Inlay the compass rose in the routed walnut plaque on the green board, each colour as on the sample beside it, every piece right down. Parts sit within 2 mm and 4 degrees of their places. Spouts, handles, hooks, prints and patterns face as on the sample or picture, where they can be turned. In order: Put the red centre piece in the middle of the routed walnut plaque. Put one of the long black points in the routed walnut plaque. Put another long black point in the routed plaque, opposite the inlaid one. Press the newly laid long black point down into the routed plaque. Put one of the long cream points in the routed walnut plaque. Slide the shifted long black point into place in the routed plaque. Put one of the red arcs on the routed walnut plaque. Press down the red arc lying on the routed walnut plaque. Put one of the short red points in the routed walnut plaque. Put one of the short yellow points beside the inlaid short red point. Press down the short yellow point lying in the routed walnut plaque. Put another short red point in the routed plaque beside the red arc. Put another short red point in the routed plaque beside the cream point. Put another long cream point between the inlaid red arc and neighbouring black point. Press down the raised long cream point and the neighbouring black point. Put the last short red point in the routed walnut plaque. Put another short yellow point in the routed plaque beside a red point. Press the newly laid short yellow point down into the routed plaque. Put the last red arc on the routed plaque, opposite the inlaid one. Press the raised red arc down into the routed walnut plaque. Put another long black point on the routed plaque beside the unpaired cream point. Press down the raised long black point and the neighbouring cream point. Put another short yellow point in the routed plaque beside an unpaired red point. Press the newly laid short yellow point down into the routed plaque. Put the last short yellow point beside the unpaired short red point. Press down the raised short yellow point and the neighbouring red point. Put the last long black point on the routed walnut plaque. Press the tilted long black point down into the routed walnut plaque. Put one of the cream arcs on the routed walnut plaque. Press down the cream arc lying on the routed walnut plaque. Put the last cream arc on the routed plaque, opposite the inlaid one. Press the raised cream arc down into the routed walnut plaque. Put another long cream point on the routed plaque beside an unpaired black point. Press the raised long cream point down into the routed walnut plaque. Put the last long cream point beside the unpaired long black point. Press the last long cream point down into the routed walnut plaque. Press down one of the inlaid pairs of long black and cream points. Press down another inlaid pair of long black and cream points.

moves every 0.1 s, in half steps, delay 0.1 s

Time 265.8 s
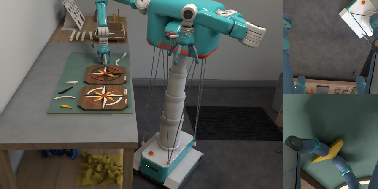C530 R442696691501600492596501528011t500488611i594500610m500513611r403500608e439586741 L554626559499600500418500558126t500573623i573500623m500427623r427500623e623590544

R502480501
R500470496503502499500i495500504r505500504
R500464487502506501500r505500503
R502464470502514501500
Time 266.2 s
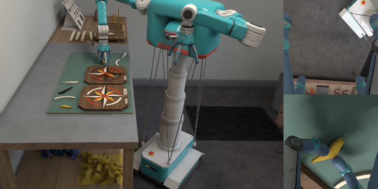C530 R443693691502600493596500528011t500488611i589500614m500513611r408500611e440584742 L553626559500600500418500558126t500573623i573500623m500427623r427500623e623590544

R504468455502522501500r503500502
R504480439502530501500i501500499
R504492430504534502500
R505498427504536502500e469536442
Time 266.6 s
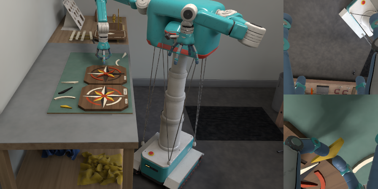C530 R443686681500600494599501512011t500488611i587500616m500513611r411500614e438585738 L554626559499600500418500558126t500573623i573500623m500427623r427500623e623590544

R505498424502536501500i499500501r501500501
R505498424502536501500
R505498427504536502500
R505498427504538502500i501500499r502500502
